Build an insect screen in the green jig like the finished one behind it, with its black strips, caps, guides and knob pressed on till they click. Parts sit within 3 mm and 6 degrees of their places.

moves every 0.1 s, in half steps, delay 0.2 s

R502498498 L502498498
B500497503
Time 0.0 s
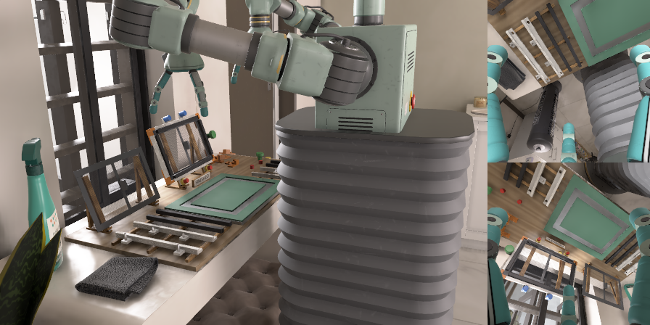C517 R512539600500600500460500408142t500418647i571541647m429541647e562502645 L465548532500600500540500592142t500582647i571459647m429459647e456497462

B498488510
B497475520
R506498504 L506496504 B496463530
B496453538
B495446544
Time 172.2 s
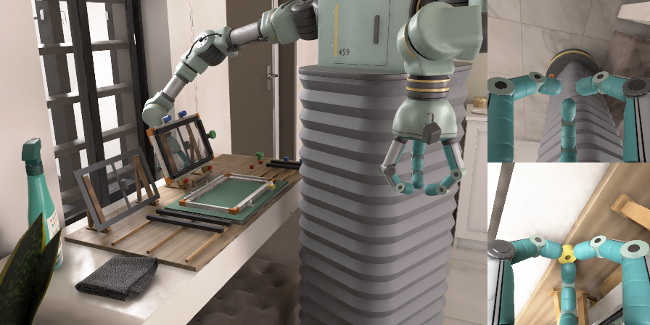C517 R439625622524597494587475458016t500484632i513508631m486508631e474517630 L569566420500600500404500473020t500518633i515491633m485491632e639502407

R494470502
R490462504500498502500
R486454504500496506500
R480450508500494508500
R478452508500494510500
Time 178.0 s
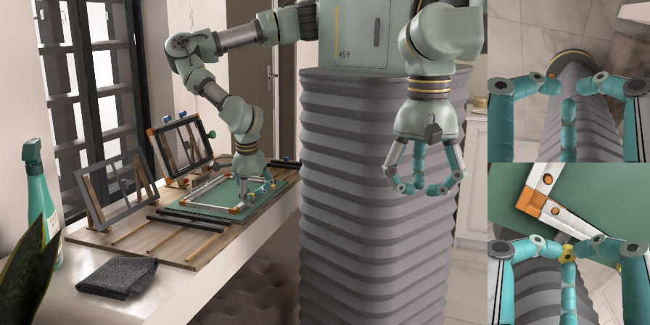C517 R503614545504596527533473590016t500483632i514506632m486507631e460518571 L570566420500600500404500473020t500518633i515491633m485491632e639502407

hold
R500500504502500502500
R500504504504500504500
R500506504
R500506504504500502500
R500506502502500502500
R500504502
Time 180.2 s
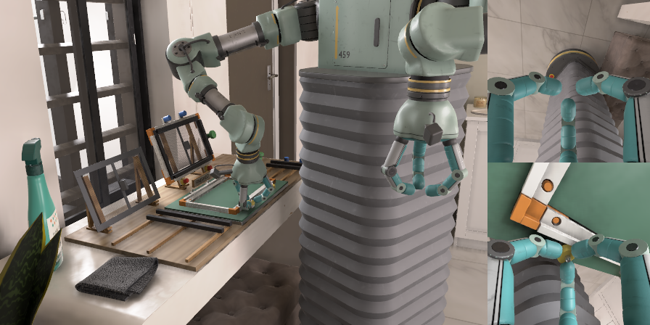C517 R502619546502595530534471590015t500483632i513505631m485507631e461521569 L570566420500600500404500473020t500518633i515491633m485491632e639502407

Rt500503498i498499498m503498498
Rt500499500i501500500m499500500
Rt500498500i502501500m498501500
Rt500497500i502501500m498501500
Ri502501500
Rt500499500i503502500
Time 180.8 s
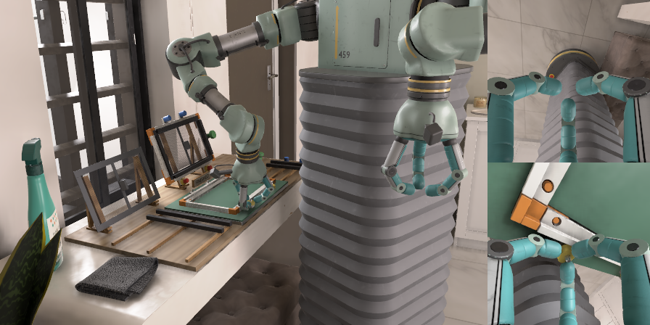C517 R502619546502595530534471590018t500481632i514505631m484507631e461521569 L570566420500600500404500473020t500518633i515491633m485491632e639502407

R502484502i502503501m500501501
R500468502i502503501m500502501
R486448514496500500500t500500501
R471434533490500500500i501502501
R445426559482498500500e483432634
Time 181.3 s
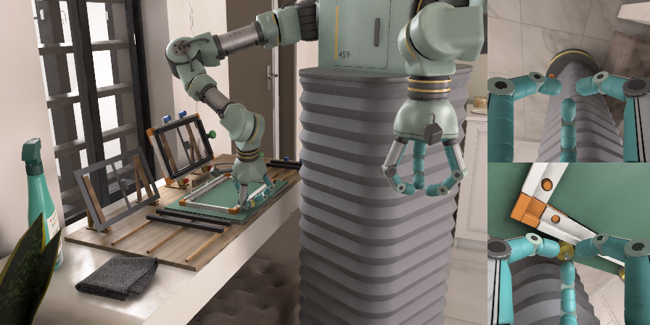C517 R502616546502596530534472590023t500480632i517508632m483509632e460518570 L570566420500600500404500473020t500518633i515491633m485491632e639502407

R426422580472498501500e498430696
R412424594466498503500e525438744
R408428598464500503500e559454759
R420438588468500503500e577468722
R433450571476500502500e578482670
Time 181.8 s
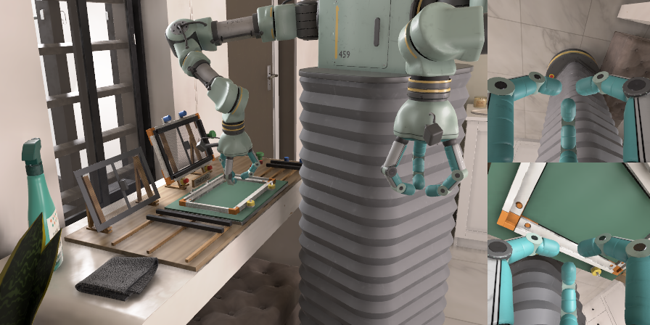C517 R489601558501599514533487593024t500480633i517510633m483510632e462505609 L569566420500600500404500473020t500518633i515491633m485491632e639502407

R457468545486498502500e552486601
hold
R494494506498500500500
hold
hold
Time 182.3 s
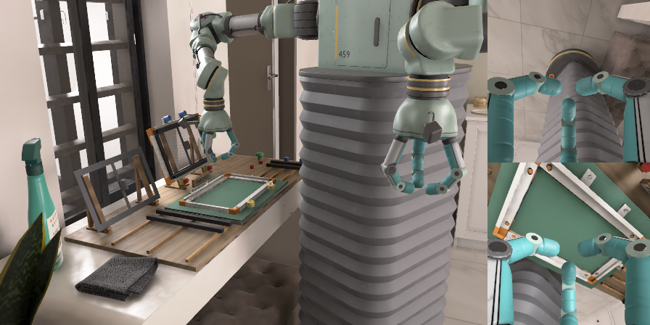C517 R478594569500600500532500595024t500480633i517510633m483510632e472503631 L570566420500600500404500473020t500518633i515491633m485491632e639502407

hold
hold
hold
hold
hold
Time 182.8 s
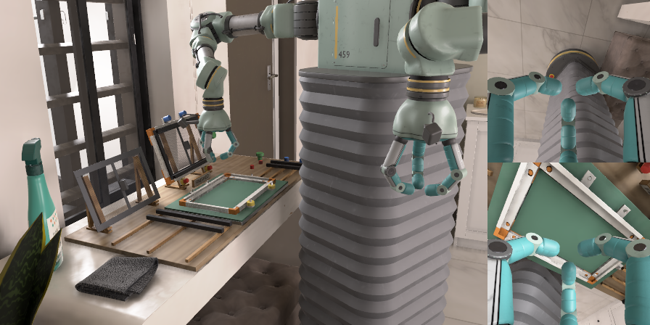C517 R478594569500600500533500594024t500480633i517510633m483510632e472503632 L570566420500600500404500473020t500518633i515491633m485491632e639502407

B500500498
B500500492
B500500481
B500500470
B500500458
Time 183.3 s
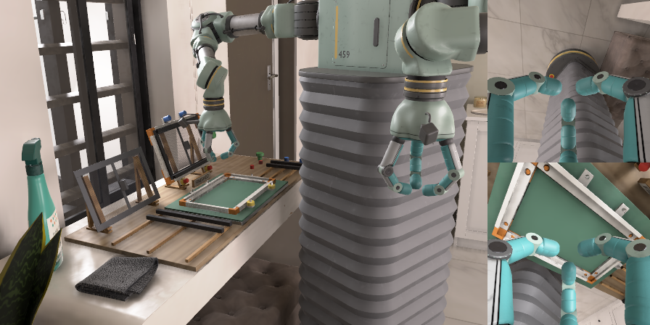C517 R478594571500600500534500594024t500480633i517510633m483510632e473503633 L568566420500600500403500475020t500518633i515491633m485491632e638502407

B500500448
B500500439
B500500432
B500500426
B500500421
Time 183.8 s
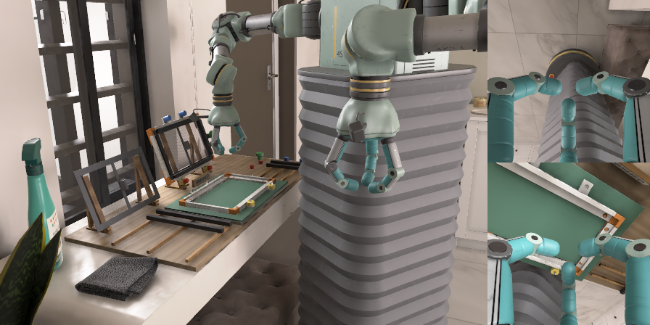C517 R486594592500600500552500585024t500480633i517510633m483510632e494503655 L543566427500600500400500495020t500518633i515491633m485491632e608502400

B500500418
B500500416
B500500417
B500500419
B500500423
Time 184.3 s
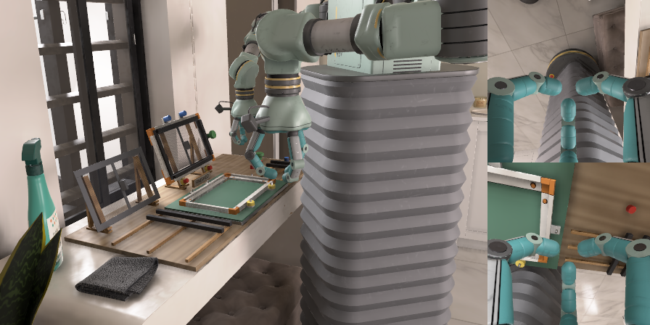C517 R502594618500600500573500569024t500480633i517510633m483510632e522503674 L514566443500600500402500521020t500518633i515491633m485491632e574502399

B500500428
B500500435
B500500443
B500500453
B500500463
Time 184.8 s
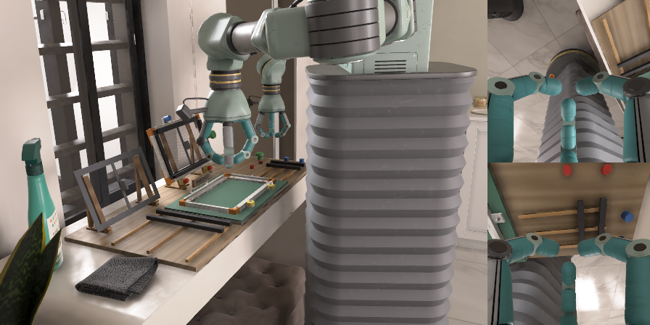C517 R526594639500600500589500546024t500480633i517510633m483510632e565503688 L489566468500600500412500547020t500518633i515491633m485491632e531502411

B500500475
B500500486
hold
hold
hold
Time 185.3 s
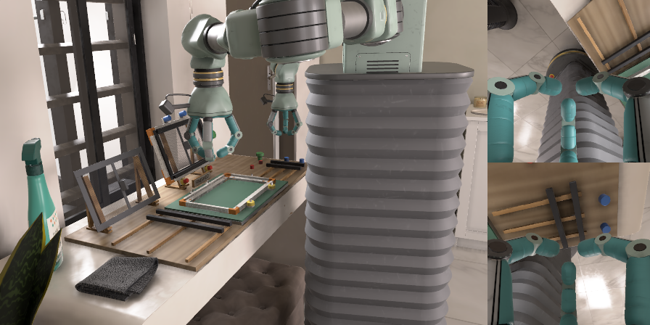C517 R534594644500600500592500538024t500480633i517510633m483510632e576503690 L484566477500600500416500554020t500518633i515491633m485491632e520502416

L502498500 B500500500
L502500504502500500500
L500502512504502500500
L499506524510504498500
L497508536514506498500
L495512548520506496500
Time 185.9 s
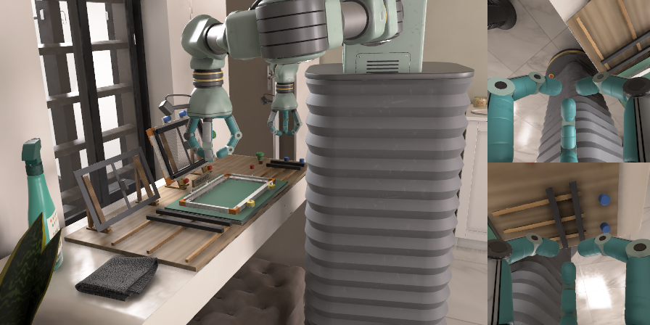C517 R534594644500600500592500538024t500480633i517510633m483510632e576503690 L483567478500600502416499554020t500518633i515491633m485491632e520503417

L495514558524508496500e478510516
L493516570530508495500e476512518
L494516582534508495500e476514516
L492516594540504495500e474522521
L490512604544502493500e472526523
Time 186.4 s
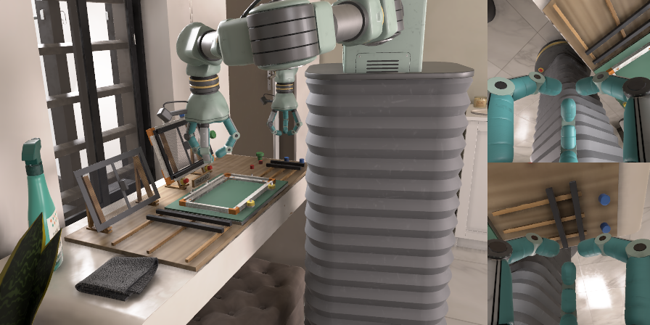C517 R533594644500600500592500538024t500480633i517510633m483510632e576502690 L482570489504598517419493558020t500518633i515491633m485491632e516505420

L488508612550500493500e471532529
L484504618554496493500e471534531
L483500624558490493500e473538531
L477492627560484491500e471538535
L469486627560478491500e473546537
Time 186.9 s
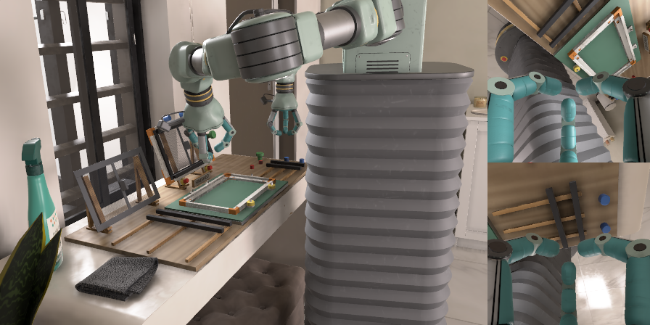C517 R534594644500600500592500538024t500480633i517510633m483510632e576503690 L480572510508589544419480555020t500518633i515491633m485491632e511510424

L459482621560472491500e475550539
L446480615560466491500e477554540
L436480605560460489500e477552542
L426482592558454489500e479552544
L418488576554448487500e483556544
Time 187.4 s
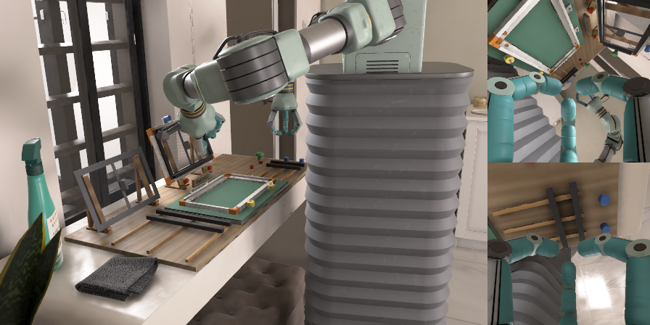C517 R534594644500600500592500538024t500480633i517510633m483510632e576503690 L471569539503560580410467527020t500518633i515491633m485491632e504521433

L409496560548444487500e489560544
L405506544542440485500e491560546
L403518528538436485500
L406532512532436483500
L410544498526436483500e499558544
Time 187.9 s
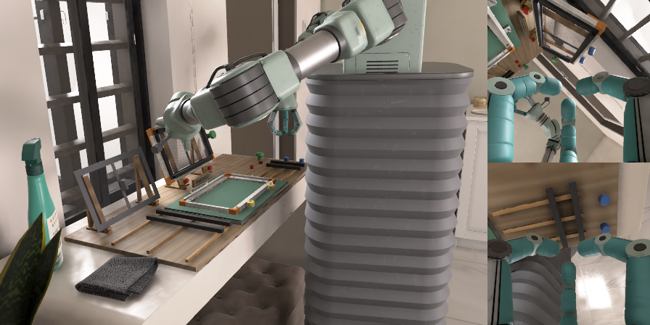C517 R534594644500600500592500538024t500480633i517510633m483510632e576502690 L452567554474530592405474482020t500518633i515491633m485491632e502532442

L418554484520436484500
L427564474514438484500
L439568467510440484500
L449570463506444484500
L461572459502450484500
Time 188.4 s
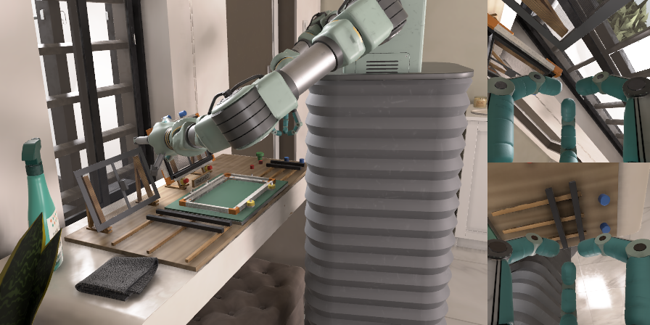C517 R534594644500600500592500538024t500480633i517510633m483510632e576503690 L433577552439521576421491439020t500518633i515491633m485491632e502543450

L471570459498454484500
L481564460498460486500
L489556464496466488500
L493548468496472490500
L497538474496478492500
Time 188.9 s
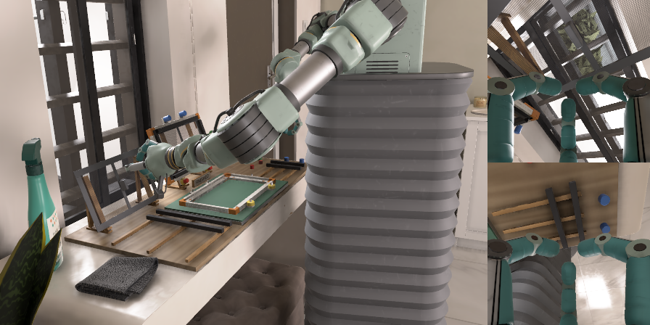C517 R534594644500600500592500538024t500480633i517510633m483510632e577503690 L425592544420529552445499416020t500518633i515491633m485491632e504550455

L500528480498484494500
L502518488498490496500
hold
hold
hold
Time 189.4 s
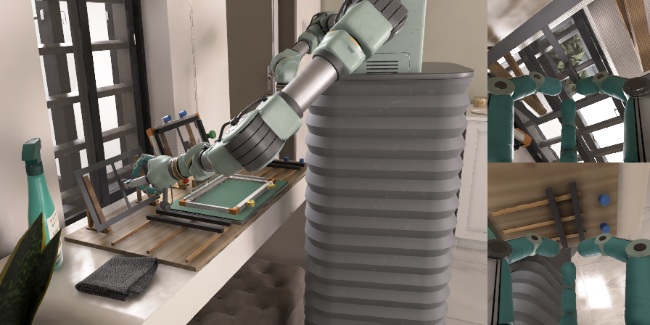C517 R534594644500600500592500538024t500480633i517510633m483510632e576503690 L424599539415534541457500410020t500518633i515491633m485491632e506553458

hold
L488500502t500502500i502499500m498499500
L476504508502500498500
L468508513e479494534
L468510515
L476508510500500500500
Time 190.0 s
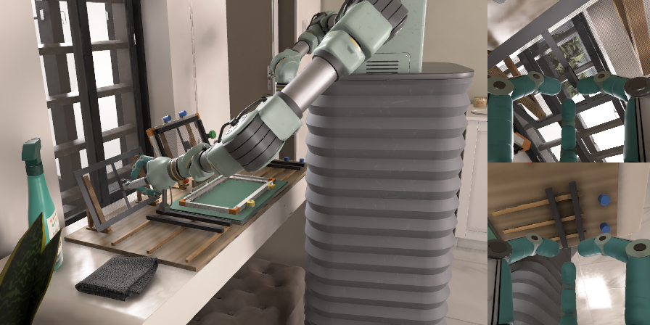C517 R534594644500600500592500538024t500480633i517510633m483510632e576503690 L422600540415534540457500410023t500520633i517490633m483490632e504553460

L482504506
hold
L498498500
hold
hold
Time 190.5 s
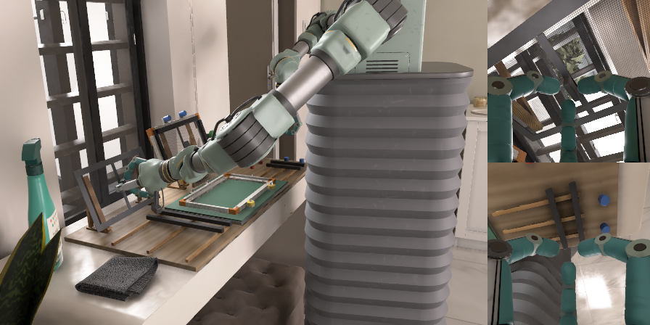C517 R534594644500600500592500538024t500480633i517510633m483510632e576503690 L417602542415534541457500410024t500520633i517490633m483490632e502553464

Lt500494500i495503500m504503500
hold
Lt500495500m504503500
Lt500496500i495503500m504503500
Lt500501500i499500500m504503500
Lm505503499
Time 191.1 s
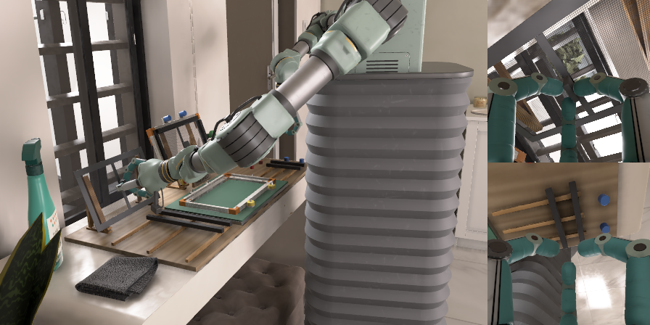C517 R534594644500600500592500538024t500480633i517510633m483510632e576503690 L417602542415534540457500410014t500514633i513492633m487492633e502553464

Li501500499m505503499
Lm505503499
Lm505503500
Lm505503499
Lt500495497i495503497m504503496
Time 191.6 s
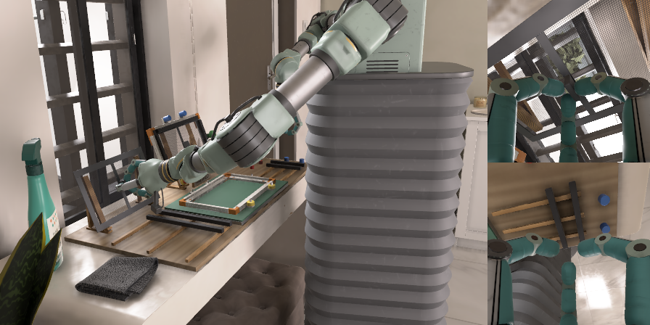C517 R534594644500600500592500538024t500480633i517510633m483510632e576503690 L417602542415534541457500410011t500516633i512493633m492495633e502553464

Lt500489493i487507490m511508488
Lt500484489i482511484m517512481
Lt500484489i483510485m517513481
L500492498t500484489i483511485
L498480500m517513482
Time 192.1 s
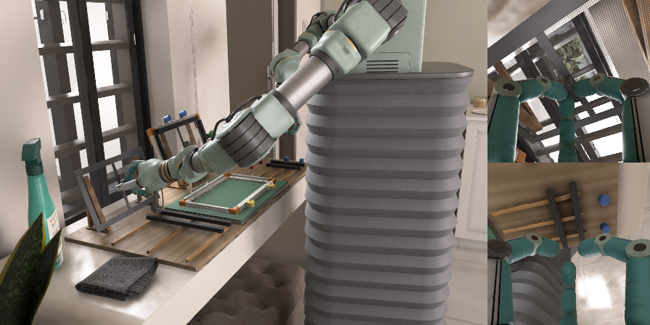C517 R534594644500600500592500538024t500480633i517510633m483510632e576503690 L417602542415534541457500410005t500514632i508494630m496494631e502553464

L502466500
L512454500i484511484
L534452503498500494500
L560458513492500484500
L584472522485500470500
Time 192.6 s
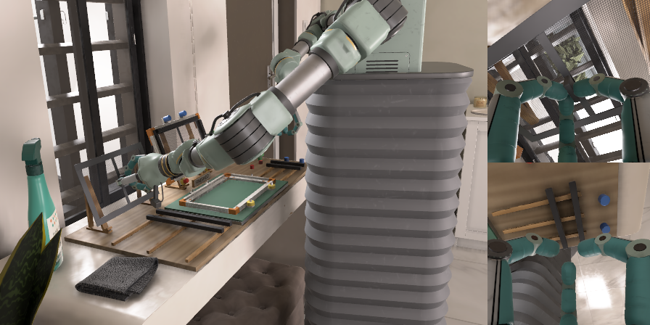C517 R534594644500600500592500538024t500480633i517510633m483510632e576503690 L418596543415535540457501410004t500514632i507494631m496494631e501550461

L603488534481500458500
L609500542477500450500e461458527
L613508548473500445500
L611514552471500441500
L611518554471502439500
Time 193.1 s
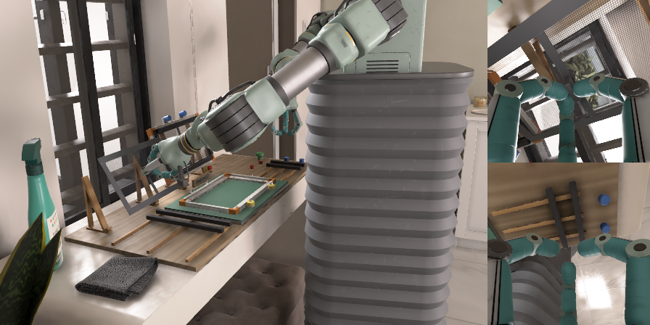C517 R534594644500600500592500538024t500480633i517510633m483510632e576503690 L436594548426558535458501409004t500514632i507494631m496494631e498544460

L609520556471502439500
L607522556471500439500
L607526558471500439500
L607530558471500439500
L605534558473500443500
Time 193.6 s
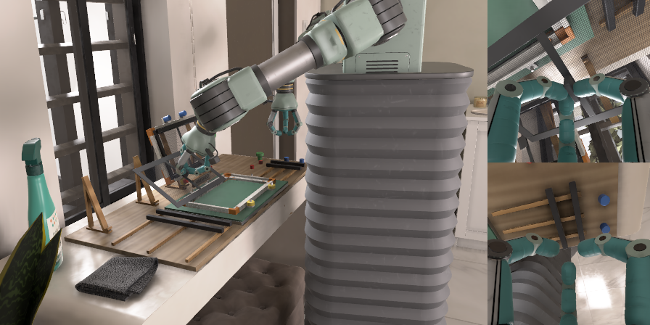C517 R534594644500600500592500538024t500480633i517510633m483510632e576503690 L461600560462591518457500410004t500514632i507494631m496494631e488537480

L603536556475500447500
L595536552479500456500t500484488m516514483
L585536544485500468500
L567536535492500480500
L544534521
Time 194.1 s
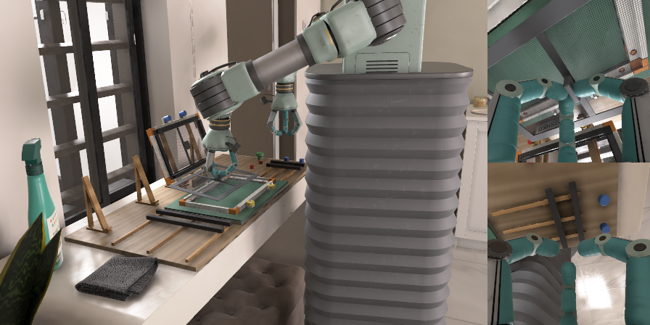C517 R534594644500600500592500538024t500480633i517510633m483510632e576503690 L482608571496600502457500410004t500514632i507494631m496494631e487537501

L524528509
hold
hold
L502498498
hold
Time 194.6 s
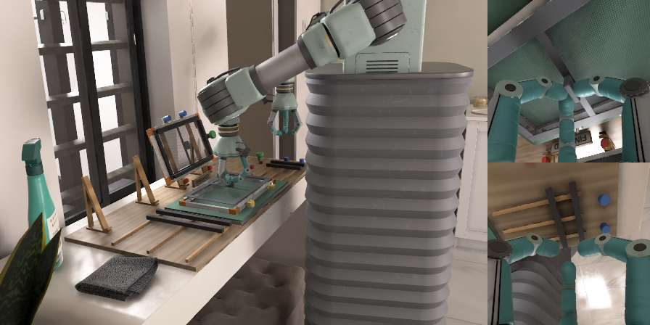C517 R534594644500600500592500538024t500480633i517510633m483510632e576503690 L488614574500600500457500410004t500514632i507494631m496494632e489541505

hold
L500496498496498496500
L500496498492498492500
L498498498492498490500
L500502498494500492500
L502504500
L504502502
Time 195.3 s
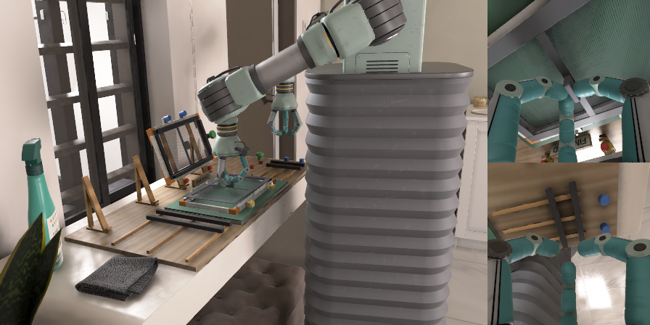C517 R534594644500600500592500538024t500480633i517510633m483510632e576503690 L487614574504600496458498409004t500514632i507494631m496494632e489540508

L504502500
L500502498502500498500
L498504498
L498504498504500500500
L500504498504500504500
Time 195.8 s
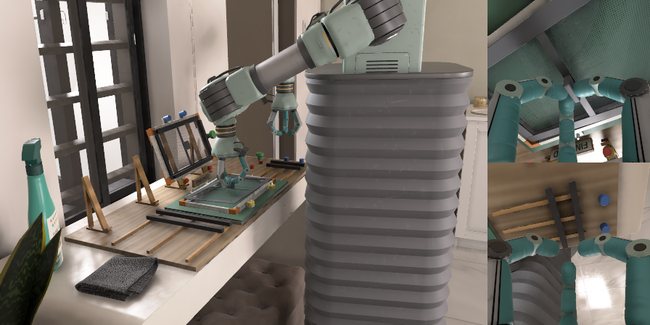C517 R534594644500600500592500538024t500480633i517510633m483510632e576503690 L487615575506600496458498409004t500514632i507494631m496494632e490541508

L502504496504500506500t500483487m515515484
L502502496502500506500
L504502496502500506500
L504502498
hold
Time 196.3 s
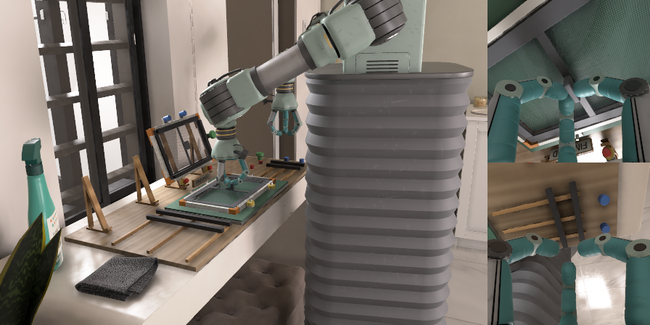C517 R534594644500600500592500538024t500480633i517510633m483510632e576503690 L487616574503600498458500409004t500514632i507494631m496494632e490542507

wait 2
Lt500487490i487509488m512510488
Lt500495497i495503496m504504496
Lt500501500i501500500m499500500
Lt500502500i502499500m498499500
Lt500504500i503498500m497499500
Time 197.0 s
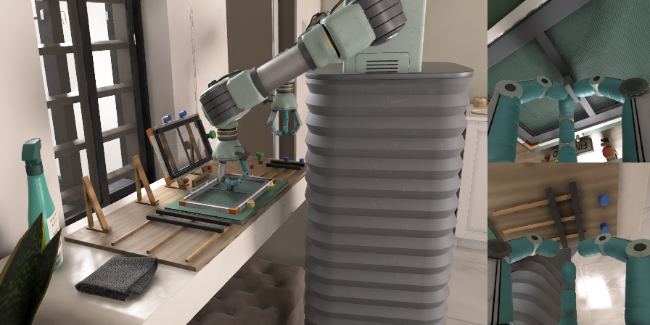C517 R534594644500600500592500538024t500480633i517510633m483510632e576503690 L487617574502600498458500409005t500515632i508494631m495494632e490542507

Lt500504500i504498500m497498500
Lt500507500i507497501m489495500
Lt500503500i507497501m490496500
Li505498501m492498501
Lt500499500
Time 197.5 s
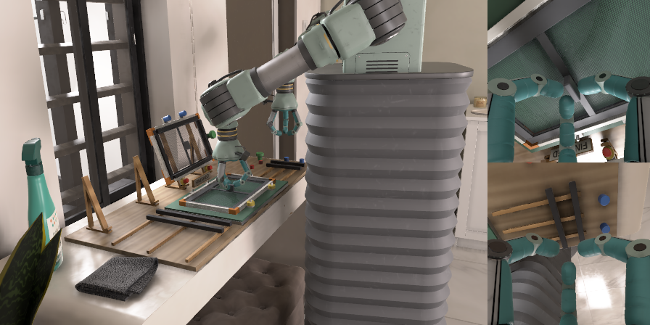C517 R534594644500600500592500538024t500480633i517510633m483510632e576503690 L487617574502600498458499409022t500522633i515491632m486490632e490542507

L502494498t500499500
L500480496
L498466492
L485456470
L473456443
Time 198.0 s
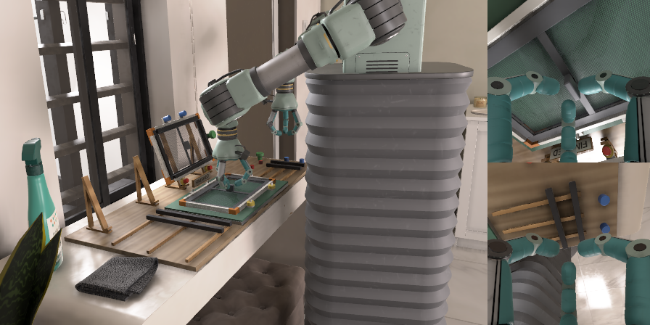C517 R534594644500600500592500538024t500480633i517510633m483510632e576503690 L487615574502600498458499409025t500521633i517490632m483490633e490541506

L454464409
L444474385502500500500
L435486367502500502500
L431494359
L429504355
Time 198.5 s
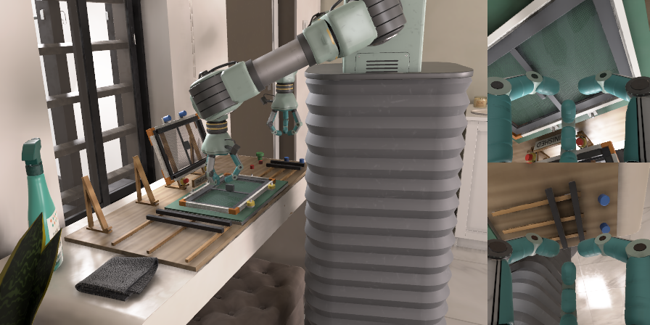C517 R534594644500600500592500538024t500480633i517510633m483510632e576503690 L478608557502600499458500409025t500521633i517490632m483490633e486536489

L429512357500500502500
L433526365
L441534379
L456542407500500502500
L471544437
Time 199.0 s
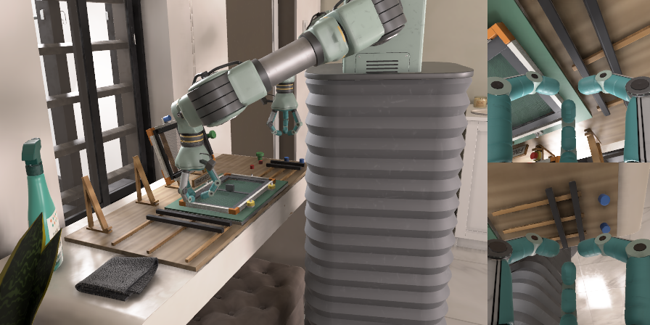C517 R534594644500600500592500538024t500480633i517510633m483510632e576503690 L464612529501600500458500409025t500521633i517490632m483490633e490535467

L485532466
L496518484
hold
hold
hold
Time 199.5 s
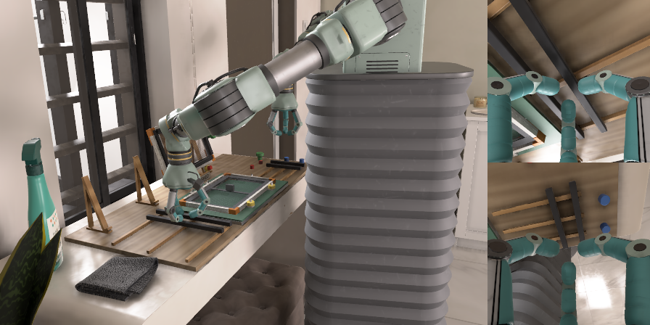C517 R534594644500600500592500538024t500480633i517510633m483510632e576503690 L460618521500600500458500409025t500521633i517490632m483490633e493537463

L502504500
L500512500502502500500
L500518500
L500518500
L502514498
L502508498
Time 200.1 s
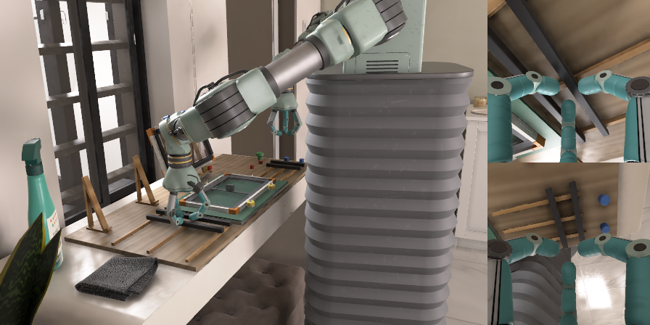C517 R534594644500600500592500538024t500480633i517510633m483510632e576503690 L459621522500600500457500410025t500521633i517490632m483490633e493539463

L502504498
hold
hold
hold
Lt500496500i497502500m504503500
Lt500495500i496503500
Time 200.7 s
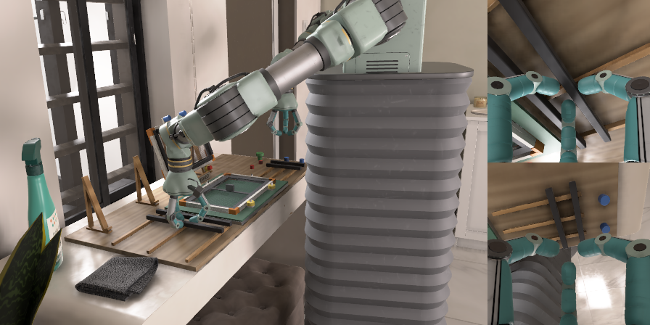C517 R534594644500600500592500538024t500480633i517510633m483510632e576503690 L459622522500600500457500410025t500521633i517490632m483490633e493540464

Lt500495500m505503500
Lt500501500i496503500m501500500
Li496503500
Li495503499
Lt500497498i498501498m504503497
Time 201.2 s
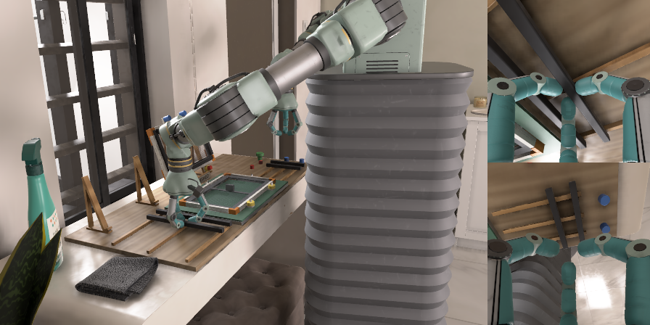C517 R534594644500600500592500538024t500480633i517510633m483510632e576503690 L459622522500600500457500410017t500518633i513492633m486491633e493540464

Lt500492496i495503495m508505494
Lt500489494i491506492m512507491
Li491507492m510507493
L502496498i492508494m507508495
L502486498t500490494i495508495m504508496
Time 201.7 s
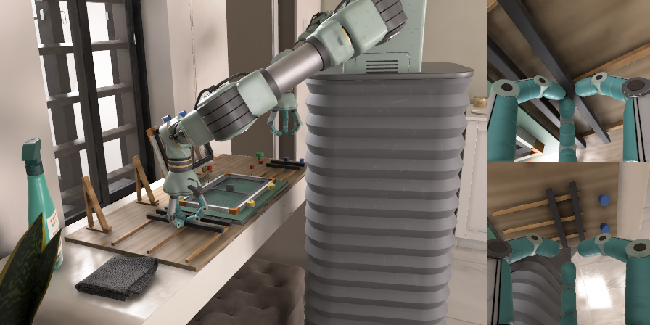C517 R534594644500600500592500538024t500480633i517510633m483510632e576503690 L459622522500600500457500410009t500516632i507493630m493492629e493540464

L502474500500498500500
L504458512500494500500i496509495m503508496
L507448526500488500500
L509448548500472500500
L511452568500454500500i497510495m502509496
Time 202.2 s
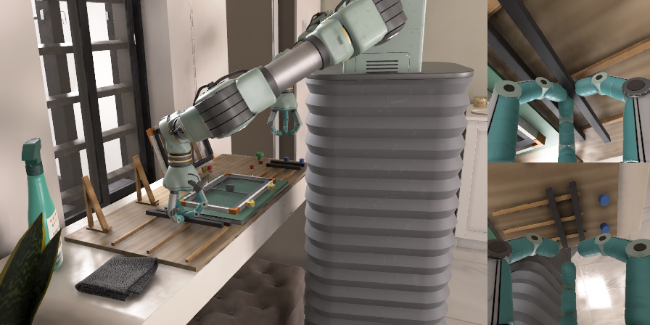C517 R534594644500600500592500538024t500480633i517510633m483510632e576503690 L460617523500600500459500409008t500517632i507493630m494493630e492537464

L516460586500438500500
L516468596500426500500
L518476602500418500500
L518482604500414500500
L518488606500412500500t500489493i498510496m501509497
